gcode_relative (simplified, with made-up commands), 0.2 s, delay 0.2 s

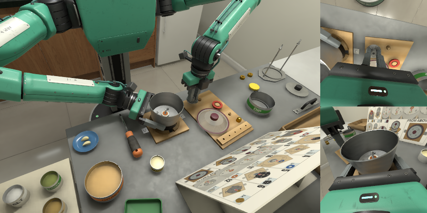R 558 2 51, 63 74 -26, 76 -65 -1, 105. L 526 147 57, 0 0 -100, -1 100 0, 17. Base. Camera 906 -230 550, -58 35 -74, 46 89 6

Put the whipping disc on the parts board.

T1 G91 G1 X0.0 Y0.0 Z0.0 A0.0 B0.0 C0.0 S95.7
T2 G91 G1 X-1.0 Y-0.1 Z-17.8 A0.0 B0.0 C0.0 S11.0
